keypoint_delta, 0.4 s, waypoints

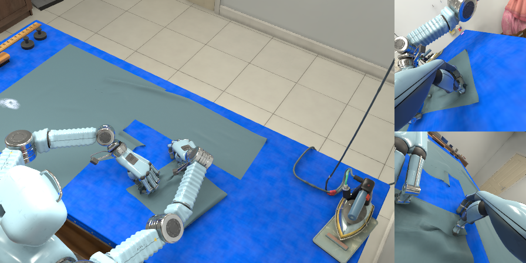R 2 1461 1203, 1 100 -1, -41 1 91, 52, tips 16 55 128, 25 123 128, 7 124 127, -11 125 123, -27 127 107. L -129 1458 1067, -1 100 0, -87 -1 49, 7, tips 17 -81 125, 24 -104 126, 6 -107 126, -11 -105 123, -28 -108 106. Camera 1478, 4 73 68, 100 -5 0

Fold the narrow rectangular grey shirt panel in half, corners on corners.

R500505500502499497499499505t500497499i500501501m500500500r500500500l500500500 L500500500507501497494501504t500495498i500506499m500505500r500505500l500506500
